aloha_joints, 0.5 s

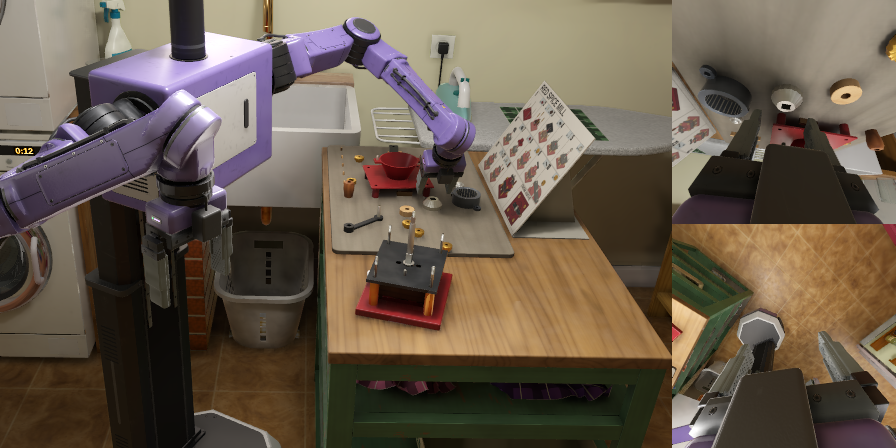R joints 148 97 60 122 -12 -157 109, 352 -413 309, 0 0 -100, -21 -98 0, 94. L joints 110 80 46 105 -72 -112 8, 375 518 66, -28 41 -87, -83 -56 0, 62. Torso joints 824. Base. Camera 873 -1079 851, -38 79 -48, 89 45 4
[1.919, 1.403, 0.808, 1.829, -1.253, -1.960, 0.138, 0.66, 2.577, 1.686, 1.048, 2.136, -0.207, -2.736, 1.910, 1.00, 0.824, 0.000, 0.000, 0.000]

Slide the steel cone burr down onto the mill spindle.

[1.844, 1.339, 0.775, 1.778, -1.317, -1.812, 0.106, 0.66, 2.576, 1.687, 1.050, 2.137, -0.205, -2.739, 1.913, 1.00, 0.824, 0.000, 0.000, 0.000]
